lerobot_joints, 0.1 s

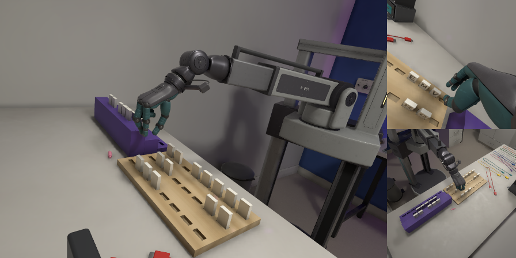R joints 30 94 140 9 -54 -15, 705 -340 950, 6 -3 -100, 95 -32 7, 19, tips 15 30 122, 24 64 123, 6 65 123, -8 32 78, -18 32 70. Torso joints 596. Base. Camera 1192 92 1200, -81 -49 -33, -56 81 17
{"j1.pos": 30.4, "j2.pos": 94.2, "j3.pos": 140.2, "j4.pos": 9.3, "j5.pos": -54.4, "j6.pos": -14.8, "grip.pos": 20, "thumb_x.pos": 15.1, "thumb_y.pos": 30.5, "thumb_z.pos": 121.9, "index_x.pos": 23.8, "index_y.pos": 64.2, "index_z.pos": 123.1, "middle_x.pos": 6.0, "middle_y.pos": 64.7, "middle_z.pos": 123.0, "ring_x.pos": -8.4, "ring_y.pos": 31.6, "ring_z.pos": 77.9, "little_x.pos": -18.3, "little_y.pos": 32.5, "little_z.pos": 70.0, "t1.pos": 596.3, "forward.pos": 0.0, "left.pos": 0.0, "turn_left.pos": 0.0}

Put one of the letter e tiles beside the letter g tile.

{"j1.pos": 24.9, "j2.pos": 93.2, "j3.pos": 147.3, "j4.pos": 5.4, "j5.pos": -53.6, "j6.pos": -8.3, "grip.pos": 20, "thumb_x.pos": 15.3, "thumb_y.pos": 29.8, "thumb_z.pos": 121.9, "index_x.pos": 23.8, "index_y.pos": 64.1, "index_z.pos": 123.1, "middle_x.pos": 5.9, "middle_y.pos": 64.6, "middle_z.pos": 123.0, "ring_x.pos": -8.5, "ring_y.pos": 31.6, "ring_z.pos": 77.0, "little_x.pos": -18.0, "little_y.pos": 32.5, "little_z.pos": 70.0, "t1.pos": 596.3, "forward.pos": 0.0, "left.pos": 0.0, "turn_left.pos": 0.0}
